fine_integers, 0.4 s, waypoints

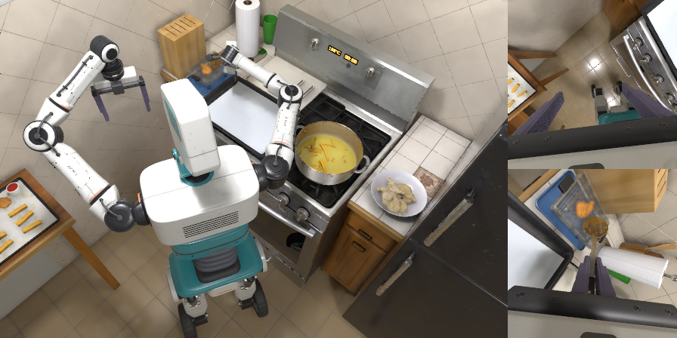R 755 -316 1091, 69 -20 -69, 63 -29 72, 11. L 411 157 1261, 0 0 -100, 0 -100 0, 128. Base. Camera -571 71 2227, 53 -21 -82, -33 -94 2
75484,-31634,109092,20211,13638,6646,1144,41127,15670,126116,31412,8,-7,12800,0,0,0

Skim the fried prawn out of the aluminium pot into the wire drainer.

75698,-31762,109477,17848,14557,6281,16,41122,15765,126119,31410,22,-17,12800,8,3,1
